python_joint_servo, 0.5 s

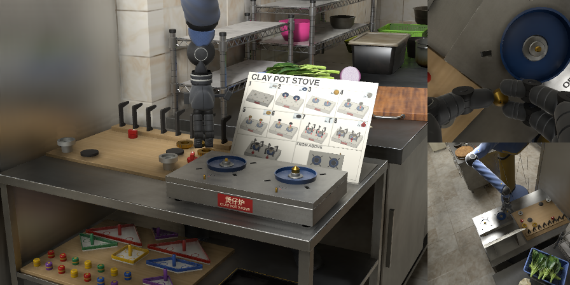R joints 81 93 -110 97 -62 -3 -94, 452 -804 898, 0 1 -100, -99 -13 0, 8, tips 0 -17 158, 15 11 160, -15 16 160. Torso joints 873. Base. Camera -1323 -909 1450, 96 4 -29, 4 -100 -2
arm.servo_j([1.419, 1.618, -1.913, 1.690, -1.081, -0.051, -1.646])
arm.gripper.move(0.008)
arm.move_thumb(0.000, -0.017, 0.158)
arm.move_index(0.015, 0.011, 0.160)
arm.move_middle(-0.015, 0.016, 0.160)
torso.move(0.873)
base.move(0.000, 0.000, 0.000)

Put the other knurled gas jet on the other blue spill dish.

arm.servo_j([1.437, 1.671, -1.927, 1.624, -1.088, -0.014, -2.534])
arm.gripper.move(0.000)
arm.move_thumb(0.000, -0.013, 0.156)
arm.move_index(0.015, 0.008, 0.159)
arm.move_middle(-0.015, 0.010, 0.157)
torso.move(0.872)
base.move(0.000, 0.000, -0.001)
